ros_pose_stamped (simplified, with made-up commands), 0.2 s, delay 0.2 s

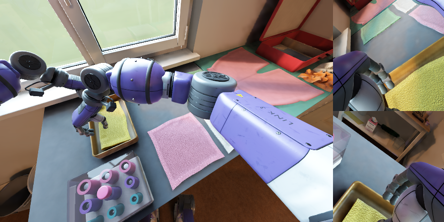R 371 265 101, 1 0 -100, -45 89 -1, 35, tips 15 22 125, 24 72 125, 6 72 126, -10 40 66. L 513 314 103, 0 0 -100, -45 89 0, 35, tips 15 -22 125, 23 -72 125, 6 -72 126, -10 -40 66. Base. Head 0 55. Camera 182 0 494, 57 0 -82, 0 -100 0
right_pose: {position: {x: 0.3713, y: 0.2652, z: 0.1007}, orientation: {x: -0.233, y: 0.972, z: -0.003, w: 0.003}}
right_gripper: {position: 0.0349}
right_thumb: {thumb_x: 0.0150, thumb_y: 0.0222, thumb_z: 0.1246}
right_index: {index_x: 0.0236, index_y: 0.0722, index_z: 0.1252}
right_middle: {middle_x: 0.0062, middle_y: 0.0720, middle_z: 0.1256}
right_ring: {ring_x: -0.0098, ring_y: 0.0403, ring_z: 0.0659}
left_pose: {position: {x: 0.5130, y: 0.3136, z: 0.1029}, orientation: {x: 0.231, y: -0.973, z: -0.002, w: 0.002}}
left_gripper: {position: 0.0350}
left_thumb: {thumb_x: 0.0151, thumb_y: -0.0220, thumb_z: 0.1246}
left_index: {index_x: 0.0234, index_y: -0.0720, index_z: 0.1252}
left_middle: {middle_x: 0.0061, middle_y: -0.0719, middle_z: 0.1256}
left_ring: {ring_x: -0.0099, ring_y: -0.0402, ring_z: 0.0659}
base: {forward: 0.0000, left: 0.0000, turn_left: 0.000}
head: {pan: -0.002, tilt: 0.961}

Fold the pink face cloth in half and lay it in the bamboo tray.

right_pose: {position: {x: 0.3917, y: 0.2017, z: 0.1031}, orientation: {x: -0.229, y: 0.973, z: -0.003, w: 0.003}}
right_gripper: {position: 0.0518}
right_thumb: {thumb_x: 0.0150, thumb_y: 0.0131, thumb_z: 0.1245}
right_index: {index_x: 0.0236, index_y: 0.0798, index_z: 0.1251}
right_middle: {middle_x: 0.0062, middle_y: 0.0799, middle_z: 0.1256}
right_ring: {ring_x: -0.0098, ring_y: 0.0398, ring_z: 0.0665}
left_pose: {position: {x: 0.5317, y: 0.2536, z: 0.1044}, orientation: {x: 0.231, y: -0.973, z: -0.002, w: 0.001}}
left_gripper: {position: 0.0505}
left_thumb: {thumb_x: 0.0151, thumb_y: -0.0141, thumb_z: 0.1246}
left_index: {index_x: 0.0234, index_y: -0.0796, index_z: 0.1252}
left_middle: {middle_x: 0.0061, middle_y: -0.0797, middle_z: 0.1255}
left_ring: {ring_x: -0.0099, ring_y: -0.0397, ring_z: 0.0665}
head: {pan: -0.005, tilt: 0.960}
